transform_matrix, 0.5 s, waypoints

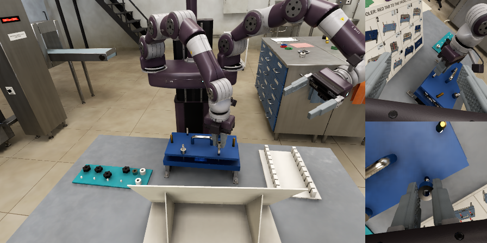R 450 114 174, -11 6 -99, 43 90 0, 20. L 513 329 372, 27 -88 -40, -87 -40 29, 94. Base. Camera 1075 39 651, -85 -8 -52, -7 100 -4
right matrix: -0.898 0.426 -0.109 0.450 0.422 0.905 0.055 0.114 0.122 0.004 -0.992 0.174; gripper: 0.020
left matrix: 0.413 -0.871 0.266 0.513 -0.273 -0.397 -0.876 0.329 0.869 0.289 -0.402 0.372; gripper: 0.094
base: 0.000 0.000 0.000

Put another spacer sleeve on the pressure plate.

right matrix: -0.905 0.413 -0.102 0.451 0.410 0.911 0.052 0.114 0.114 0.005 -0.993 0.138; gripper: 0.000
left matrix: 0.413 -0.871 0.266 0.512 -0.273 -0.397 -0.876 0.329 0.869 0.289 -0.402 0.372
base: 0.000 0.000 -0.001
